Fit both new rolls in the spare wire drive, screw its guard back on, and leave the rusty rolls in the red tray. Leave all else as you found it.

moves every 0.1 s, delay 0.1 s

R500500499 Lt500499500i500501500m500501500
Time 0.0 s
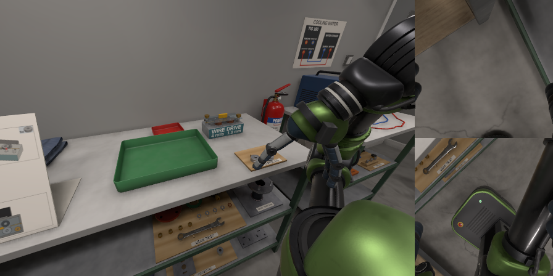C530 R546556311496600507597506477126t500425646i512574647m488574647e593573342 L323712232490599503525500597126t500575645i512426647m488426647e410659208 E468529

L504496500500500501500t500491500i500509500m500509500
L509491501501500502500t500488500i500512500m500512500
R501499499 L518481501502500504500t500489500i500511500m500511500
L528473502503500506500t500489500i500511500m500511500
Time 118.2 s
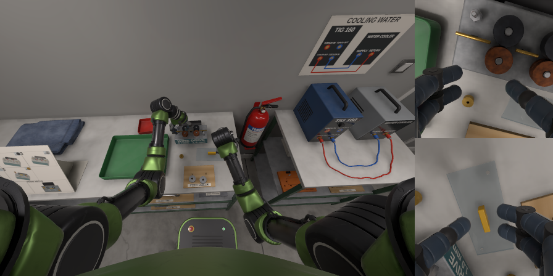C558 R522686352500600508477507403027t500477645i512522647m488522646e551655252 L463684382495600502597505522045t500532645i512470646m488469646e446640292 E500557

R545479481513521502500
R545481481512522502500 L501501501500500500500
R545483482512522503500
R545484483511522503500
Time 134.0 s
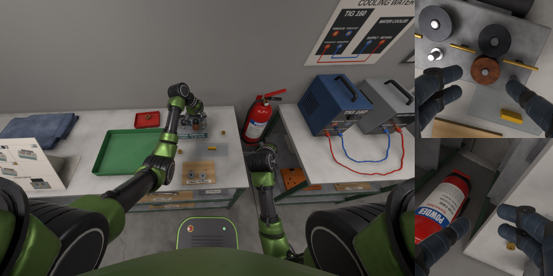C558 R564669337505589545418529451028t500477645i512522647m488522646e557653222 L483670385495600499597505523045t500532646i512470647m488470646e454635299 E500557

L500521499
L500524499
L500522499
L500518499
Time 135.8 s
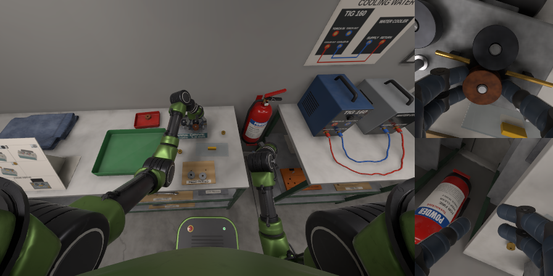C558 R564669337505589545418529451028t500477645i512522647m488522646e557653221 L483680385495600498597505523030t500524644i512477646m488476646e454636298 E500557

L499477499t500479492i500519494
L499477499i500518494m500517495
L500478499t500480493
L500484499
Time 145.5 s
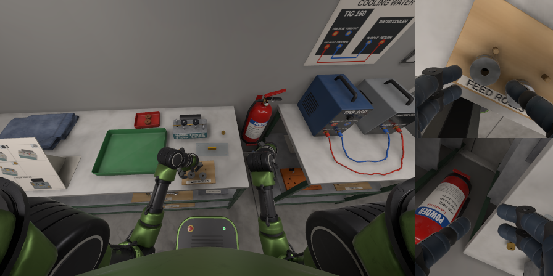C558 R565669337505589545418529451028t500477645i512522647m488522646e557654223 L479686316495600498590505543045t500532645i512469647m488469646e441655231 E500557

hold
hold
hold
L500500499
L500501499
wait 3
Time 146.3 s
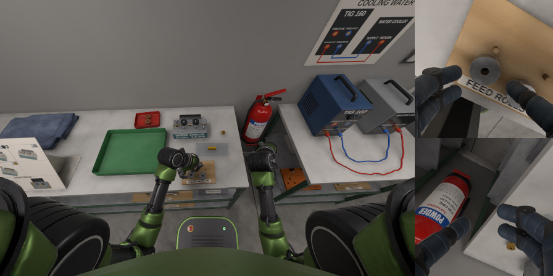C558 R565669337505589545418529451028t500477645i512522647m488522646e557654222 L479686316495600498590505543045t500532645i512469647m488469646e441655231 E500557

L499505500
L499510500
L499517500
L500520500
L500519499
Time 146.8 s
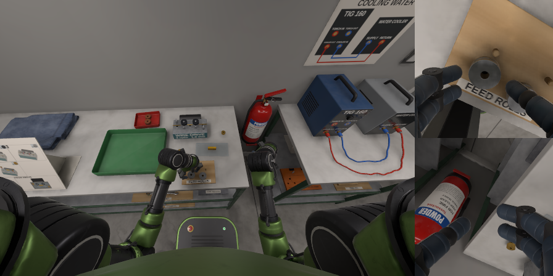C558 R565669337505589545418529451028t500477645i512522647m488522646e557654223 L479690316495600498590505543045t500532645i512469647m488469646e441655230 E500557

L500516499
hold
L500505499
hold
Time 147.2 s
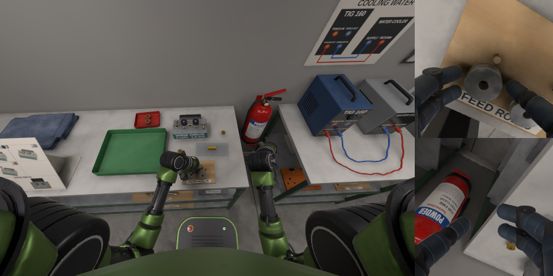C558 R565669337505589545418529451028t500477645i512522647m488522646e557654223 L479695316495600498590505543045t500532645i512469647m488469646e440655229 E500557

hold
Lt500501501
hold
Lt500496501i500505500m500505500
Lt500495500
Lt500495500i500505500m500505500
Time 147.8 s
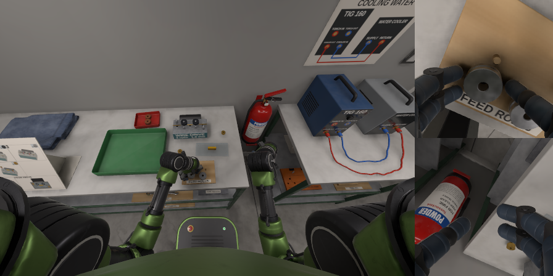C558 R565669337505589545418529451028t500477645i512522647m488522646e557654223 L479695316495600498590505543040t500529646i512473647m488473646e440655229 E500557

Lt500494500i500505500m500505500
Lt500491498i500506499m500506499
Lt500481493i500514496m500514496
L499498499t500474489i500520493m500520493
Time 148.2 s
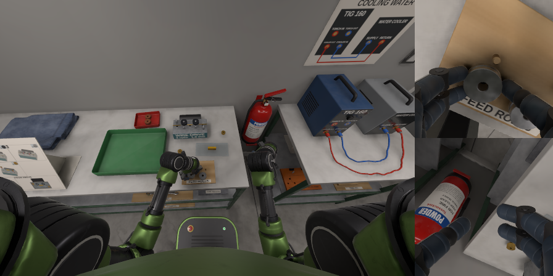C558 R565669337505589545418529451028t500477645i512522647m488522646e557654223 L479695316495600498590505543031t500524645i512476646m488476646e440655229 E500557

L500493500t500478491i500518494m500517494
L500487500t500480492m500518494
L500481500t500481493
L500479499m500517495
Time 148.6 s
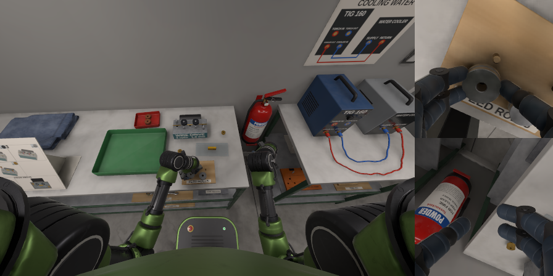C558 R565669337505589545418529451028t500477645i512522647m488522646e557654222 L479692316495600498590505543030t500523644i512476646m488476646e441655230 E500557

L500479499t500482494i500517495
L500483499m500516495
hold
hold
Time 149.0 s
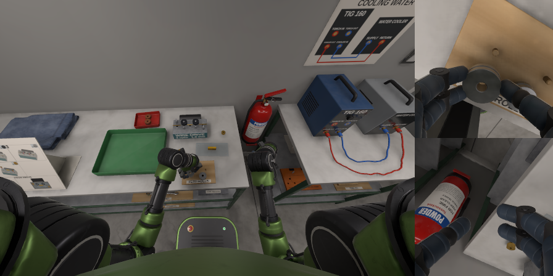C558 R565669337505589545418529451028t500477645i512522647m488522646e557654222 L479686316495600498590505543030t500523644i512476646m488476646e441655231 E500557

Lt500483494i500516495
Lm500515495
hold
L500498500
L500496506501500499500
L501492514503500499500
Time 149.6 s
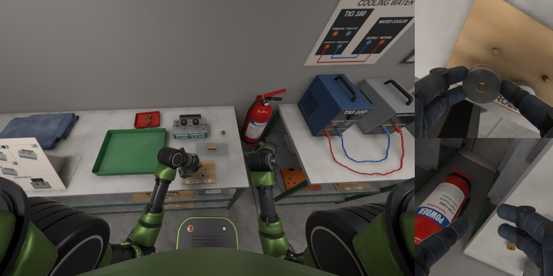C558 R565669337505589545418529451028t500477645i512522647m488522646e557654222 L479686316495600498590505543030t500524644i512476646m488476646e441655232 E500557

L501487527505501498500
L502482539507502497500
L503479551508503497500
L503477558509504497500
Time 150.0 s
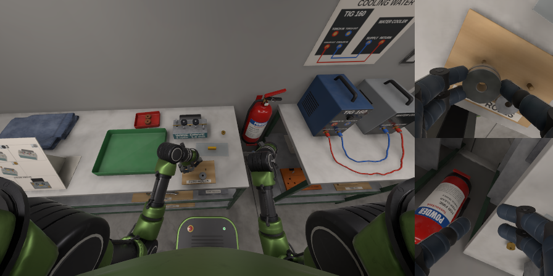C558 R565669337505589545418529451028t500477645i512522647m488522646e557654223 L479682326498600503591501542030t500524644i512476646m488476646e444656240 E500557

L503477563508505498500
L504478565506506499500
L504480567504506500500
L504481567501506501500
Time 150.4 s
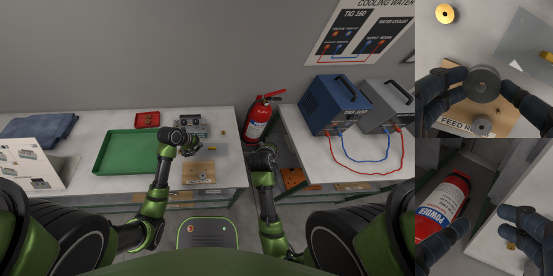C558 R565669337505589545418529451028t500477645i512522647m488522646e557654222 L480675347500599511593496536030t500524644i512476646m488476646e448654259 E500557

L504483568498506502500
L504485568496507503500
L504488564493507504500
L504490558492506504500
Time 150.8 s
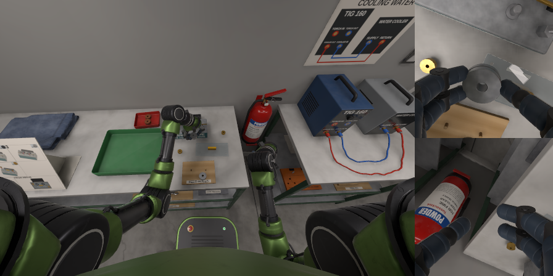C558 R565669337505589545418529451028t500477645i512522647m488522646e557653222 L482671369499600508596499529030t500524644i512476646m488476646e452646283 E500557

L503492545492505504500
L502493533494504503500
L501495518
L500497508
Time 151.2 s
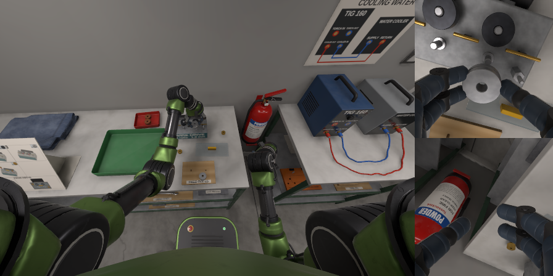C558 R564669337505589545418529451028t500477645i512522647m488522646e557653221 L483669384495600499597505524030t500524644i512476646m488476646e454636299 E500557

hold
L499499499500500500500
hold
hold
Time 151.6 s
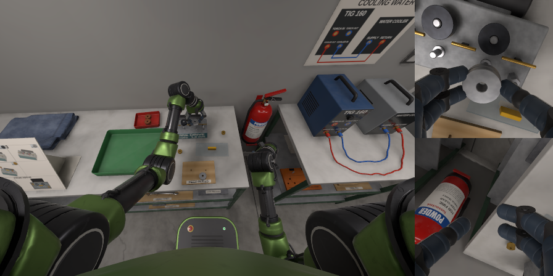C558 R565669337505589545418529451028t500477645i512522647m488522646e557653222 L483668385494600499597506523030t500524644i512476646m488476646e455635300 E500557

L500506499
L501512499
L501517499
L500518499t500484495
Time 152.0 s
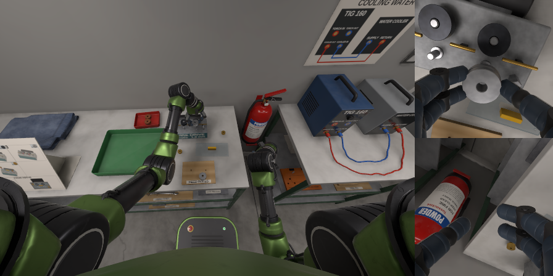C558 R564669337505589545418529451028t500477645i512522647m488522646e557653222 L483672385494600498597506523030t500524644i512476646m488476646e455635299 E500557

L500515499
L500512498
L500508499
L500506499
